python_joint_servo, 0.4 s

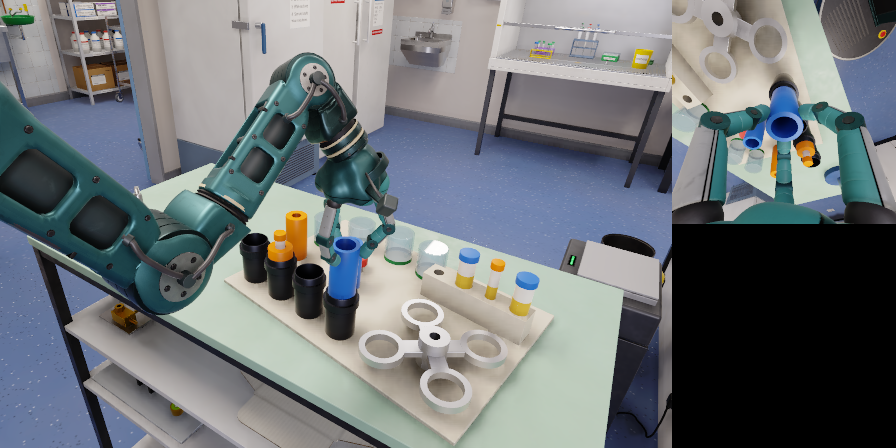R joints 13 28 102 -30 -103 -137, 515 -149 174, 3 5 -100, -36 93 4, 38, tips 0 -27 152, 24 14 152, -24 14 152. Torso joints 813. Base. Camera -14 -369 528, 80 36 -48, 42 -90 3
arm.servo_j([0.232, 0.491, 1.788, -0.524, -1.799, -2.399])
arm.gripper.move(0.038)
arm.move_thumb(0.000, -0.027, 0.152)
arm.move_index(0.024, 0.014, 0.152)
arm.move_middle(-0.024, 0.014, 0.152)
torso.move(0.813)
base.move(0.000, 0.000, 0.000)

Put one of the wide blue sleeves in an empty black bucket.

arm.servo_j([0.192, 0.462, 1.693, -0.573, -1.714, -2.339])
arm.gripper.move(0.023)
arm.move_thumb(0.000, -0.016, 0.148)
arm.move_index(0.010, 0.005, 0.146)
arm.move_middle(-0.009, 0.005, 0.145)
